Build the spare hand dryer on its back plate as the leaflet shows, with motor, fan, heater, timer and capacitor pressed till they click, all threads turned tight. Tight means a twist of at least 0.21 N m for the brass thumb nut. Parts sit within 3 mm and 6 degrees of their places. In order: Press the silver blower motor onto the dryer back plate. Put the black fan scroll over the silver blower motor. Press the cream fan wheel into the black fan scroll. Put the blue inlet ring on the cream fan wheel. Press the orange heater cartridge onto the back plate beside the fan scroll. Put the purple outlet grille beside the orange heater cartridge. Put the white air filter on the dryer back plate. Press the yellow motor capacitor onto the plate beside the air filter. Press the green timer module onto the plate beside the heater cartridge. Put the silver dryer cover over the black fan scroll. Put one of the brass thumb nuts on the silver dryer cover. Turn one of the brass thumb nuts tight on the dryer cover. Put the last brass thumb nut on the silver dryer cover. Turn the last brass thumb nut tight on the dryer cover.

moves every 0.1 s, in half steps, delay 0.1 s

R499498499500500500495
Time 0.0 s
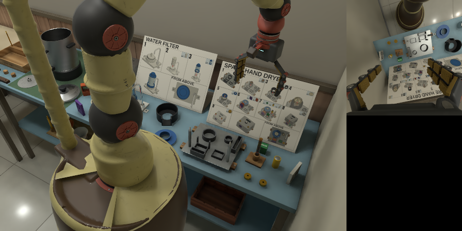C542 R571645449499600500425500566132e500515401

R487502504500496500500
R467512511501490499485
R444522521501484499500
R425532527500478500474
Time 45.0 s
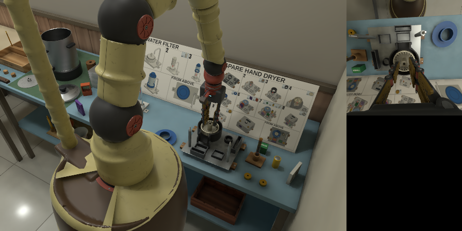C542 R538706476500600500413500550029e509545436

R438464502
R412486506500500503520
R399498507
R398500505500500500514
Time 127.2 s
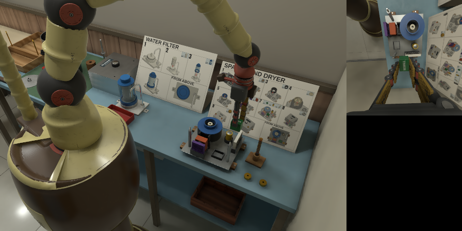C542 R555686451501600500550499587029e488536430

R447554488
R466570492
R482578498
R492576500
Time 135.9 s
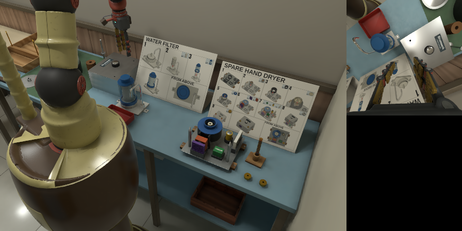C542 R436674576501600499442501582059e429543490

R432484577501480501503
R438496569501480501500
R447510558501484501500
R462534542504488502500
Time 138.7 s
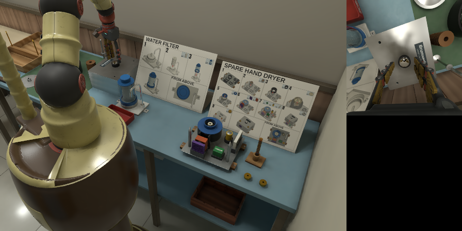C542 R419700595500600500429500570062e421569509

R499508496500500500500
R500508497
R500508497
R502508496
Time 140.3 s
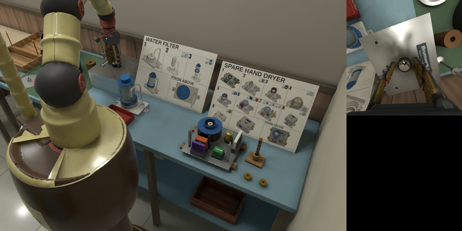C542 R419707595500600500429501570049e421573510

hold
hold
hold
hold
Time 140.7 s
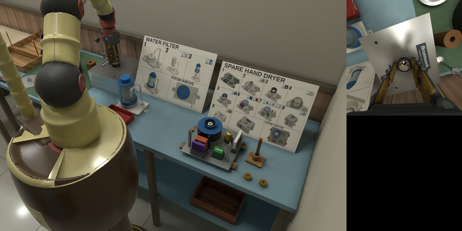C542 R419707595500600500429500570043e421573510

hold
hold
hold
hold
R500470497
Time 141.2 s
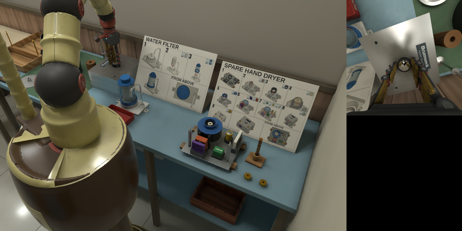C542 R419707595500600500429500570042e421573510

R500442497
R500406500
R499386496
R500378497
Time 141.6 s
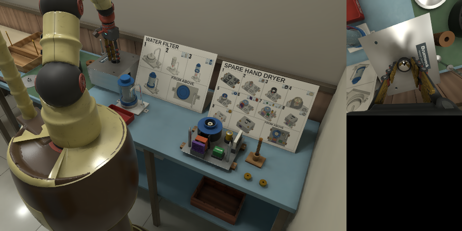C542 R419697595500600499429501570042e421567508

R500378497
R500382500
R501382499501500501500
R507390493501502501500
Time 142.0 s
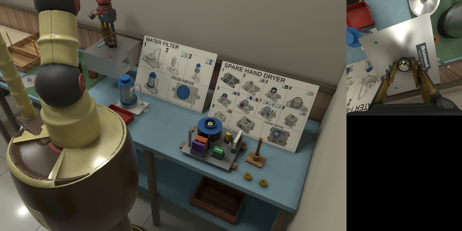C542 R419671595500600500429500570042e422551499

R517400483501506501500
R527420468500510500500
R539436457500514500500
R553458442500520500500
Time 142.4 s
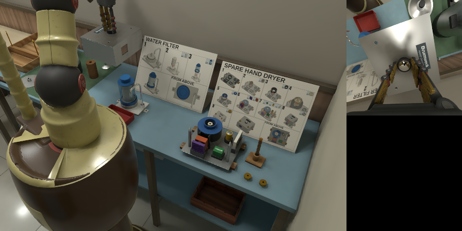C542 R422654592500600500432500573042e423543493

R565474429500524500500
R571488420499526499500
R574492418499526499500
R574494418497526500500
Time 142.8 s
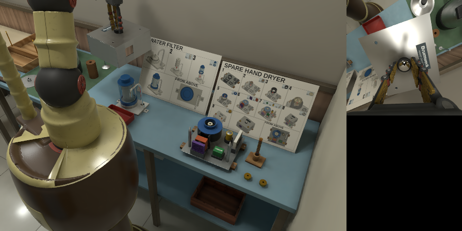C542 R435649578500600501445499583042e429533482

R575492419499526501500
R577494418500528500500
R577494415499528499500
R574494415499528499500
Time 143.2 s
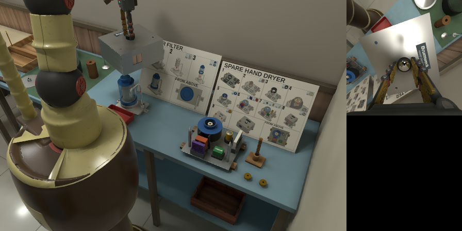C542 R451650561499600501463499593042e435526471

R574494418499526499500
R576494416497526500500
R577494418497528500500
R577494418500528500500
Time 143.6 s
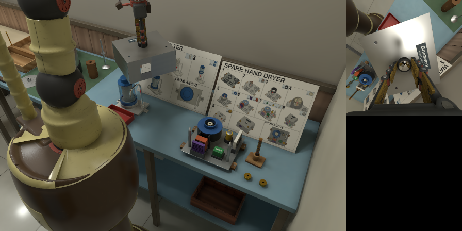C542 R470650542499600500485499599042e441520458

R572496422500526500500
R545494449499516499500
hold
hold
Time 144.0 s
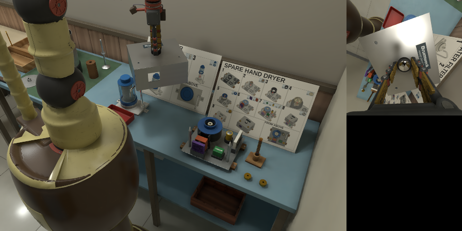C542 R482650529499600501501499600042e444519452

hold
hold
hold
R503492492
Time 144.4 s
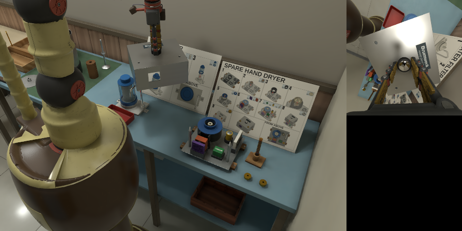C542 R481650530500600500500500600042e444519453

R503492492
R502492496
hold
hold
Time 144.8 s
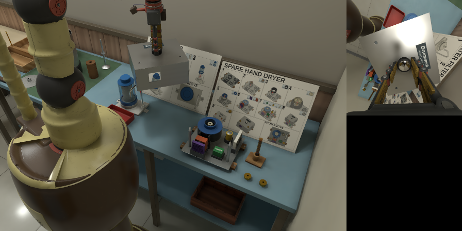C542 R482650529500600500500500600042e444519452

hold
R530494465500512500500
R561496430500522500500
R577496412501528501500
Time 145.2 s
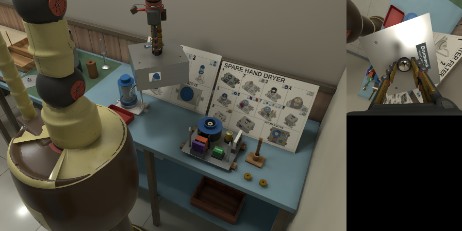C542 R486650525500600500506500600042e446518449

R579494411500528500500
R577494415499528499500
R574496418499528499500
R574496418499526499500
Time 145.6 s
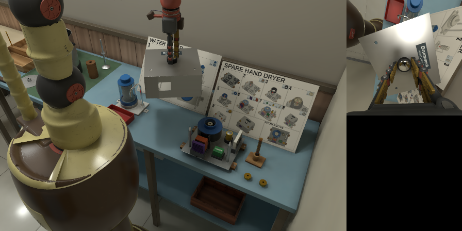C542 R503650507499600501527499596042e450517442

R576496416499526499500
R577496415499528499500
R577496415499528499500
R577496415499528499500
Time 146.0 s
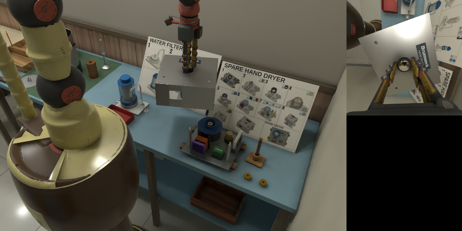C542 R519651491499600501546499589042e456517436

R576496416499528499500
R570504422499526499500
R563512430499522499500
R550530442499518499500
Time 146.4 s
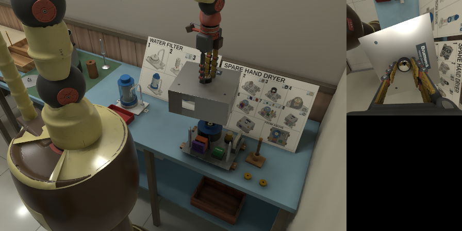C542 R535652474499600501563499578042e464519432

R538546455499514499500
R523568472499510499500
R514582485499506499500
R502590493
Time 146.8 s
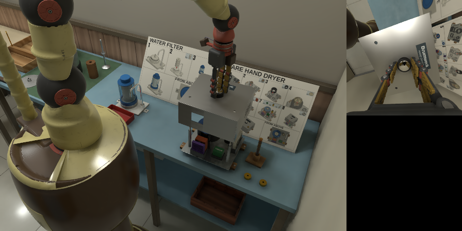C542 R542662466500600501570499572042e471523432

R497590497
R496580498
R494568500
R494552500
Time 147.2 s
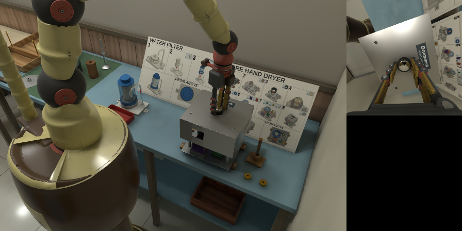C542 R543684465500600500570500571042e483534437

R494540500
R496524501
R496512501
R497502500
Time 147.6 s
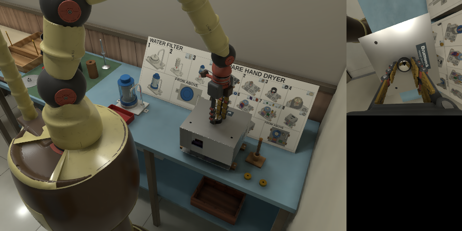C542 R543693465500600500570500571042e487539439

hold
hold
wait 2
R496494501
R493494504
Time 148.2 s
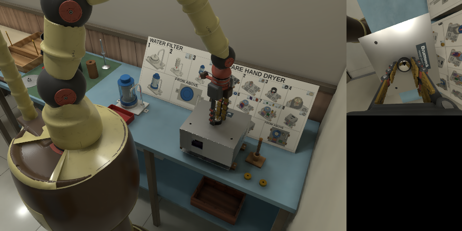C542 R543694465500600500570500571042e487539439

R491494505
R494494503
hold
hold
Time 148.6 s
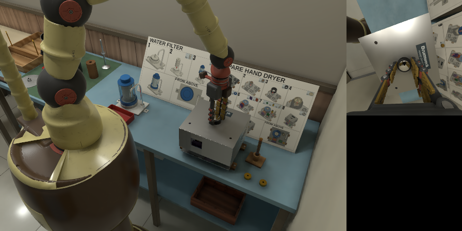C542 R542694466500600500570500571042e487539440

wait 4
R497496500
R497500500
R497504500
R500504500
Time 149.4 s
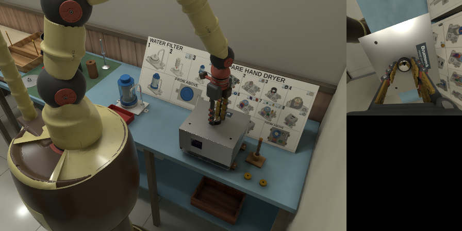C542 R542695466500600500570500571042e487539440

R497504500
R497504500
R496504498
R497504500
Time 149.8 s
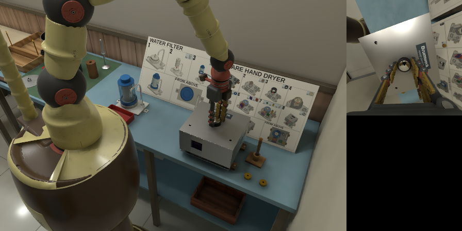C542 R542697466500600500570500571042e489541440

R497506500
R497506500
R497504500
R497504500
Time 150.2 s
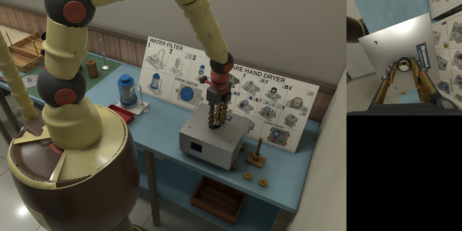C542 R542700466500600500570500571042e490543441

R497504500
R497504500
R497506500
R497506500
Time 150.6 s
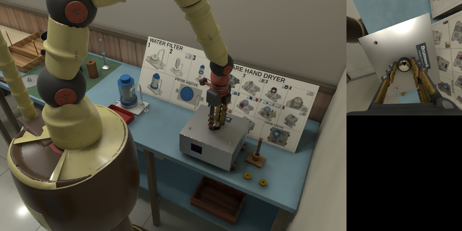C542 R543702466500600500570500571042e491545442

R497506500
R497492500
hold
hold
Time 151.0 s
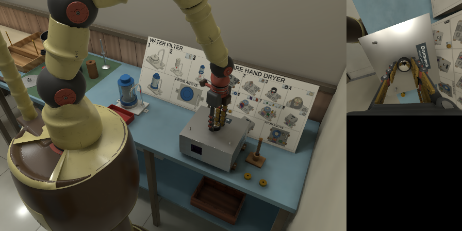C542 R543703466500600500570500571042e492545442

hold
hold
hold
R496496498500500500510
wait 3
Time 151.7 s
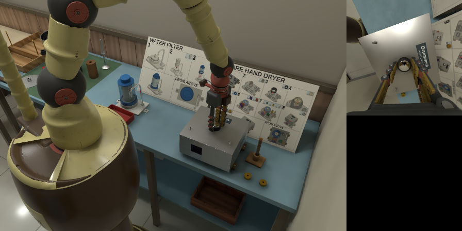C542 R543703466500600500570500571042e492545442

hold
hold
hold
hold
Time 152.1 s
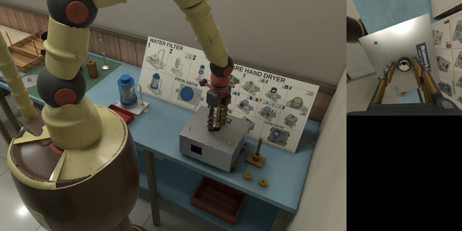C542 R543703466500600500570500571052e492545442

R497474500
R499450499
R508436488500494497500
R520444471499486499497
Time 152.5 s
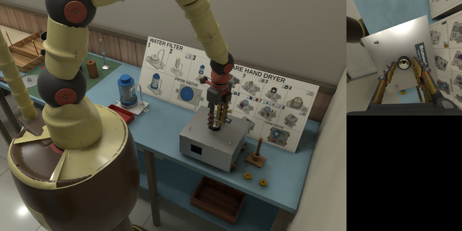C542 R543698466500600500570500571052e489542441

R541466447500478500497
R558490430499470501500
R567504419499466501500
R570502419500464500500
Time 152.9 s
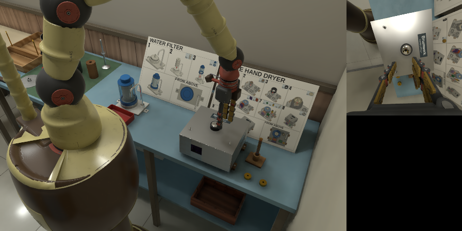C542 R553691454500600500555500583049e492540432

R564502419499464499500
R561500419499464499500
R561500419499464499500
R563502420499464499497
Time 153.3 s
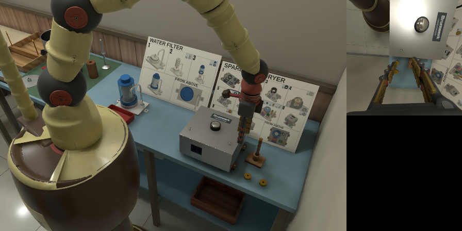C542 R566692439499600501535499594049e498543425

R559510425497466497500
R556518434497470497500
R543534446499476499500
R531548459499482499500
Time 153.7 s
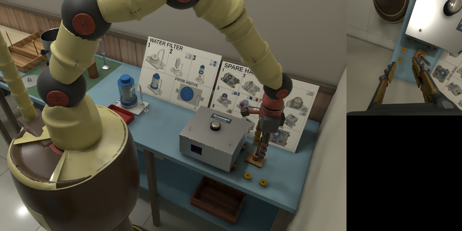C542 R581696421500600501508499600046e508553415

R519566473499488499500
R511578485499492499500
R502584493
R499580499
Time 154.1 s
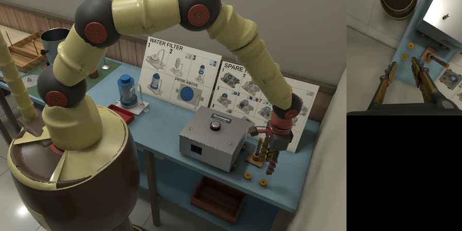C542 R585711416499600501499499600046e516565413

R494568503
R494552503
R494534503
R496520501
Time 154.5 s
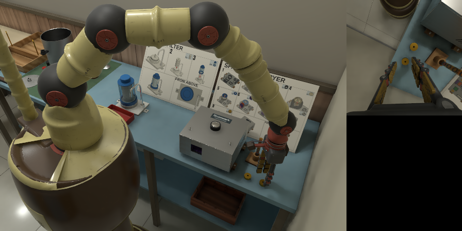C542 R585725416499600500499500600046e520574413

hold
R497498500
hold
hold
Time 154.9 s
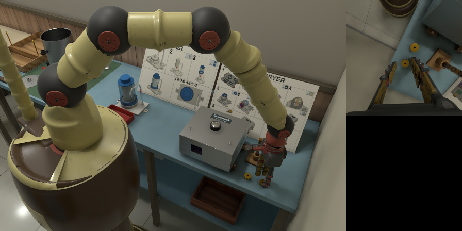C542 R585727416500600500499500600046e520575413

R499500501
R500504503499500499500
R501506504
R503506503
R501504501
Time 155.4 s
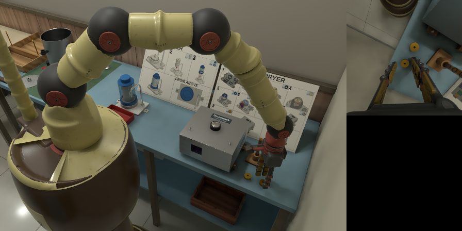C542 R585729416500600500499500600046e521576414

R500506500
R499506501
R497508500
R497508500
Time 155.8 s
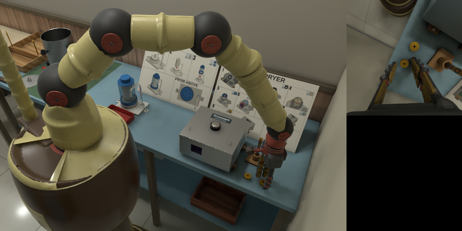C542 R586731417500600500499500600046e522579414

R496508498
R497506500
R497502500
hold
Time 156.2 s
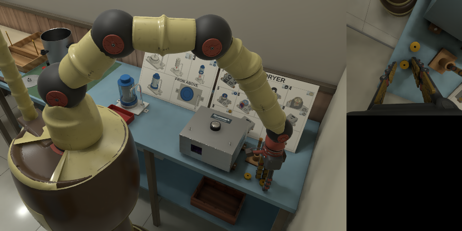C542 R586734417500600500499500600046e522580414

R497496500500500500470
hold
hold
hold
hold
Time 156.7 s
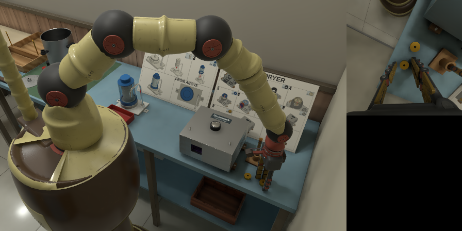C542 R586734417500600500499500600040e522581414

hold
hold
hold
hold
